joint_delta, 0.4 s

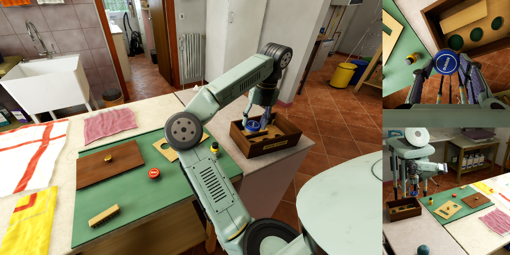R joints -17 123 68 91 57 111 -54, 575 -268 162, 3 6 -100, -53 -85 -6, 57. Torso joints 604. Base. Camera 204 181 567, 71 -34 -62, -45 -89 -3

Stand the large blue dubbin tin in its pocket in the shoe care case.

R566480517464534509467496 T502 B500500500
